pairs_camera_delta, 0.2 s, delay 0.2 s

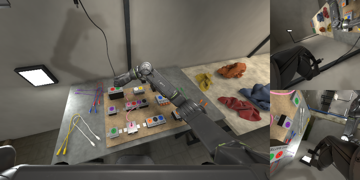R -117 -50 553, -73 -7 68, -55 65 -52, 1, tips 15 29 90, 15 48 91, 6 37 53, -8 35 48, -18 34 43. L -180 -284 271, -1 -40 92, -100 0 0, 0, tips 14 -30 90, 15 -48 92, 5 -38 53, -8 -36 47, -18 -35 43. Base. Head 0 50. Camera 620, 0 -64 -77

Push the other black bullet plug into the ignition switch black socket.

R: position x=+0 y=+0 z=+0 grip=-1 thumb thumb_x=+2 thumb_y=+15 thumb_z=-8 index index_x=+3 index_y=-14 index_z=-9 middle middle_x=+0 middle_y=+0 middle_z=+0 ring ring_x=-1 ring_y=+1 ring_z=-1 little little_x=+0 little_y=+1 little_z=-1 | L: position x=+3 y=+0 z=+0 rotation rx=+0.0 ry=-0.1 rz=+0.1 grip=-1 thumb thumb_x=+1 thumb_y=-15 thumb_z=-8 index index_x=+4 index_y=+16 index_z=-11 middle middle_x=+0 middle_y=+0 middle_z=+0 ring ring_x=+0 ring_y=+0 ring_z=+0 little little_x=+0 little_y=+0 little_z=+0 | base forward=+0 left=+0 turn_left=+0.0 | head pan=-0.1 tilt=+0.0
